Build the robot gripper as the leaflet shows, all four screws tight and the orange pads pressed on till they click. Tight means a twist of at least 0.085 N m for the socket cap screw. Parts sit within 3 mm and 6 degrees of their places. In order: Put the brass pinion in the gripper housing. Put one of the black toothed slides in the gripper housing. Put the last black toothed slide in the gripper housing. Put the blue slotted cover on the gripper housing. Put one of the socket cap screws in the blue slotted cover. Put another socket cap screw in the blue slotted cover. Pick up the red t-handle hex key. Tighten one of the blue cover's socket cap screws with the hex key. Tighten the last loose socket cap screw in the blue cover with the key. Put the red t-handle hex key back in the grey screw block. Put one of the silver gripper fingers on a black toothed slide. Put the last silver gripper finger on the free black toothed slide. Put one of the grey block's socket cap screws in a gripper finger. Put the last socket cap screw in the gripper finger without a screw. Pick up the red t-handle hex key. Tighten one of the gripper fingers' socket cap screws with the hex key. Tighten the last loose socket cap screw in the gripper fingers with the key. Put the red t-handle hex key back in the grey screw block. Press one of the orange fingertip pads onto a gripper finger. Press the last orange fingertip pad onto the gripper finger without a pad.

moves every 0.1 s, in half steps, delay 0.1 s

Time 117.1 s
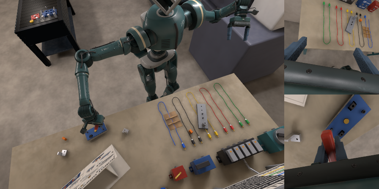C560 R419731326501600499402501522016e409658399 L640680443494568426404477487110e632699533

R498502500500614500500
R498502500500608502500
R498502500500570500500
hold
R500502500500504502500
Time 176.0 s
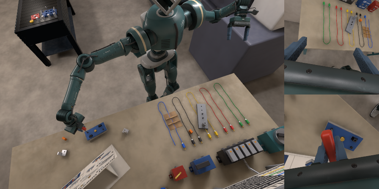C560 R393731321501600500542500591016e413659391 L640680443494568426404477487110e632699533

R500502500500532500500
hold
R500500498500502500500
hold
hold
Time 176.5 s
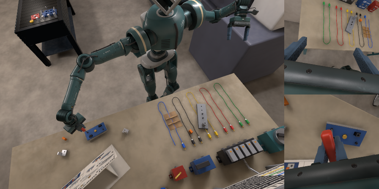C560 R393731321501600500559499581016e413658391 L640680443494568426404477487110e632699533

R500500500498520500500
R500500500498540500500
R500500498500548500500e499506502
R500500498500550500500
R502500500500550500500
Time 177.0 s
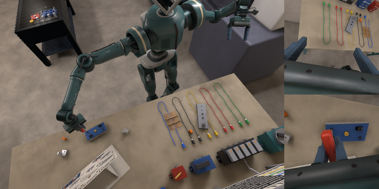C560 R393731321501600500578499562016e413659391 L640680443494568426404477487110e632699533

R500502500498548500500
R500502500500550498500
R500500498500546498500
R500500498500530500500
hold
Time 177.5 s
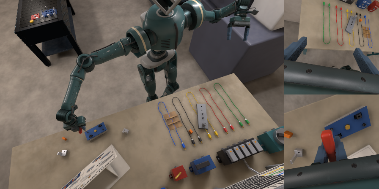C560 R393731321501600500597499524016e413659391 L640680443494568426404477487110e632699533

hold
hold
R500496500498492500500
R500490500498478500500
R498490500500444500500
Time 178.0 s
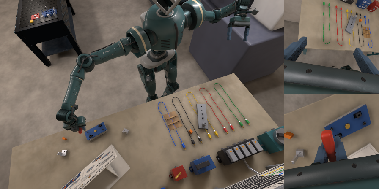C560 R393731320501600499597499526016e413658391 L640680443494568426404477487110e632699533

R498496500500410500500
R500500500500392500500
R500500500500388502500
R500500498499388502500
R500500498498388500500
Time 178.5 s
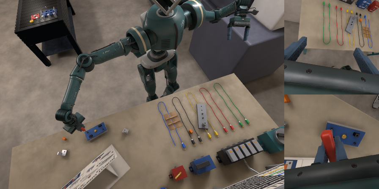C560 R393730321501600500545500589016e413658391 L640680443494568426404477487110e632699533

R500500500500388500500e498508500
R500500500500386502500
R501500498498388500500
R500500500500386500500
R500500500500388500500
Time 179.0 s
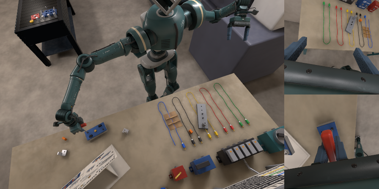C560 R393730320501600499449501586016e413659391 L640680443494568426404477487110e632699533

R500500500499388502500
R500500500498388500500
R500500502500386500500
R502500500500386500500
R502500500498396500500
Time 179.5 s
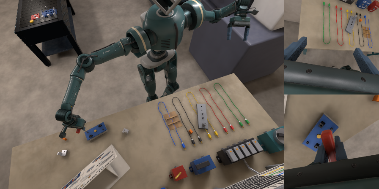C560 R393730320501600500400501502016e413659391 L640680443494568426404477487110e632699533

R502504500498432500500
R500508500
R500508500
R500506500500500500500
hold
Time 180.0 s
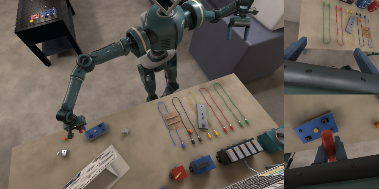C560 R393731320501600499407501463016e413659391 L640680443494568426404477487110e632699533

hold
hold
R500504500502522500500
R500504500502544500500e500508498
R500504500502554500500
R500502500500556500500
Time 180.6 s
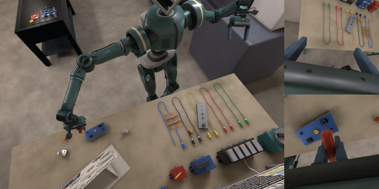C560 R393731320501600499403501476016e413659391 L640680443494568426404477487110e632699533

R500502498500556500500
R500502498500556500500
R500500498500556500500
R500500500500554500500
R500498500498554499500
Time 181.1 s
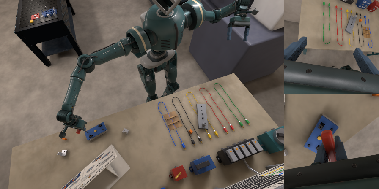C560 R393731320501600500403501526016e413660391 L640680443494568426404477487110e632699533

R500498500498554499500
R500498498500556500500
R500500500500490500500
hold
hold
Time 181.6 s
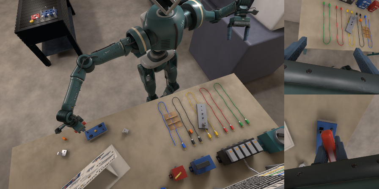C560 R393731320501600500417501556016e413659391 L640680443494568426404477487110e632699533

hold
hold
R500500500500524500500
R500502500500546500500
R500502500500536500500
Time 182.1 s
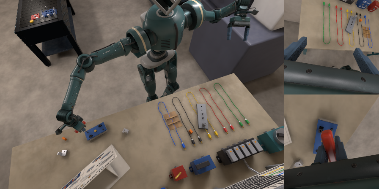C560 R393732320501600500418501558016e413659391 L640680443494568426404477487110e632699533

R500502498500514500500
hold
hold
R500496500500490500500
R502488500500482500500
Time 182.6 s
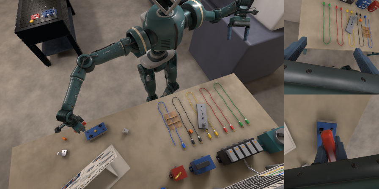C560 R393732320501600500425501566016e413659391 L640680443494568426404477487110e632699533

R504468501498494500500
R515452501498506500500
R544458504500500500500
R575472502500484500500
R598478505500470500500e490496519
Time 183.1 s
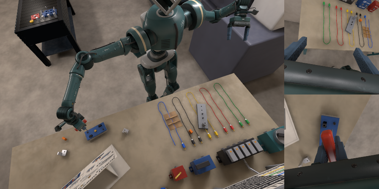C560 R397724321501600499422501562016e412656394 L640680443494568426404477487110e632699533

R609478506501464498500e495496514
R614480505500462498500e499500502
R613484507500464500500
R616484504500462500500
R615484507502462500500
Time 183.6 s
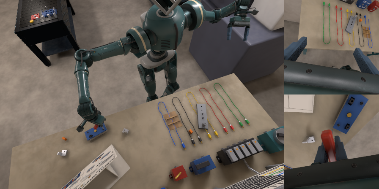C560 R428718323500600499406501533016e411655397 L640680443494568427404477487110e632699533

R615486507502462500500
R615490507500464500500
R614494505500462498500
R614494505500462498500
R614496505500462500500
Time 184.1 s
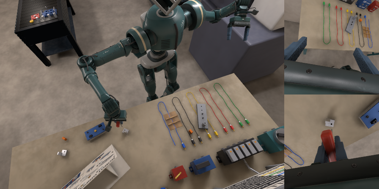C560 R455715324500600499400500502016e414660389 L640680443494568426404477487110e632699533

R615498507500464500500
R617500506500462500500
R615500507500462500500e559532438
R615500507500462500500e567528438
R615500507500462500500e574528441
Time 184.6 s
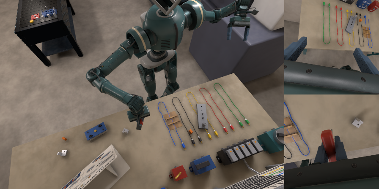C560 R488715326501600499406500465016e426669374 L640680443494568426404477487110e632699533

R615502507500462500500e581526443
R617502506500462500500
R614502505500464500500
R615502507500462498500
R615504507500462498500
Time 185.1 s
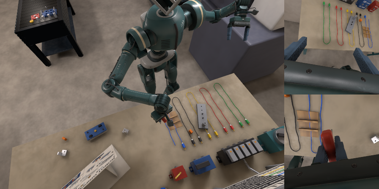C560 R515715328500600500421500438016e448675360 L640680443494568427404477487110e632699533

R615506507500462500500
R615510507498462500500
R615510507498462499500
R613510507500462498500
R613510505500464500500
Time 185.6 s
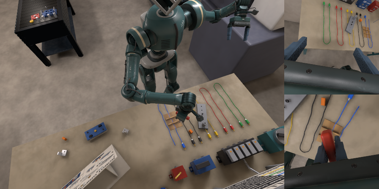C560 R548717330501600500450500413016e474678353 L640680443494568427404477487110e632699533

R613514505498464500500
R613516505498464499500
R609516506500464498500
R600514504500466498500
R579510503498474500500
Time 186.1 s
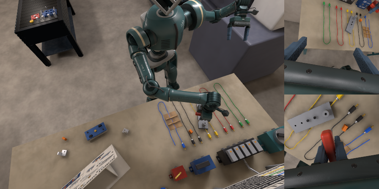C560 R577721332501600500481500402016e503676356 L640680443494568427404477487110e632699533

R554506503498482499500
R527502500
R508502498
R500500498500500500500
hold
